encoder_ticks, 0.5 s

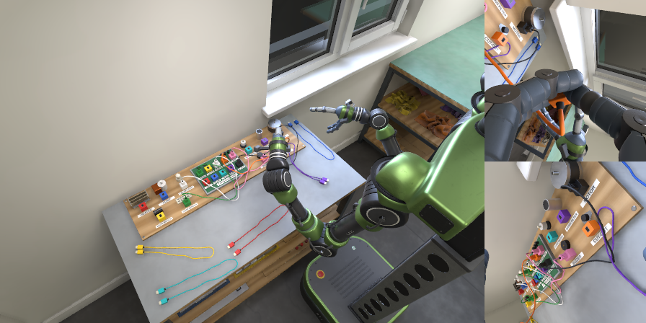R joints -7 -2 136 39 -50 144, 564 -68 1026, 68 37 -63, -44 -47 -76, 126, tips 0 -75 146, 12 74 146, -12 74 146. L joints 31 8 139 80 -69 148, 523 231 1141, 68 -57 -46, 37 -28 89, 0, tips 0 6 144, 12 5 140, -12 -17 147. Torso joints 537. Base. Camera -43 768 1995, 51 -33 -79, -57 -82 -2
1971,2028,3590,2495,1475,3684,126,0,-75,146,12,74,146,-12,74,146,2398,2142,3633,2957,1266,3736,0,0,6,144,12,5,140,-12,-17,147,537,0,0,2048

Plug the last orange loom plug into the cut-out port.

1971,2029,3589,2495,1475,3683,126,0,-75,145,12,74,146,-12,74,146,2185,2132,3578,2753,1210,3835,0,0,-23,124,12,20,130,-12,22,124,537,0,0,2048
